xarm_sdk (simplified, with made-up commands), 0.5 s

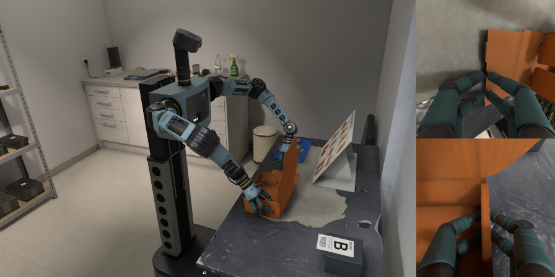R 500 -129 35, 68 -4 -73, -2 -100 3, 4, tips 18 -11 129, 19 9 129, -19 9 129, -19 -11 128. L 456 266 17, 1 -52 -85, 1 -85 52, 3, tips 19 10 130, 19 -9 130, -19 -10 130, -19 8 130. Base. Camera 829 -1134 856, -47 78 -41, 87 48 -7
right.set_servo_cartesian([500.4, -128.8, 35.2, 177.6, -43.1, 0.5])
right.set_gripper_position(30)
right.move_thumb(18.3, -10.9, 129.3)
right.move_index(18.6, 9.2, 128.7)
right.move_middle(-18.6, 9.4, 128.8)
right.move_ring(-18.6, -10.8, 128.0)
left.set_servo_cartesian([455.8, 266.0, 17.3, 148.7, 0.0, 0.5])
left.set_gripper_position(22)
left.move_thumb(18.6, 10.0, 130.0)
left.move_index(18.6, -9.0, 129.7)
left.move_middle(-18.6, -9.6, 129.7)
left.move_ring(-18.6, 8.0, 129.9)
base.move(0.0, 0.0, 0.0)

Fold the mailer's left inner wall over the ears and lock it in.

right.set_servo_cartesian([501.5, -128.7, 32.6, 177.1, -44.7, 0.3])
right.set_gripper_position(0)
right.move_thumb(18.3, -0.5, 124.6)
right.move_index(18.6, -7.7, 120.4)
right.move_middle(-18.6, -6.2, 120.7)
right.move_ring(-18.6, 1.6, 122.3)
left.set_servo_cartesian([456.5, 253.3, 17.3, 148.8, -0.1, 0.6])
left.set_gripper_position(47)
left.move_thumb(18.6, 10.7, 131.1)
left.move_index(18.6, -11.8, 131.5)
left.move_middle(-18.6, -11.2, 131.0)
left.move_ring(-18.6, 10.8, 130.9)
base.move(0.2, 0.0, 0.0)
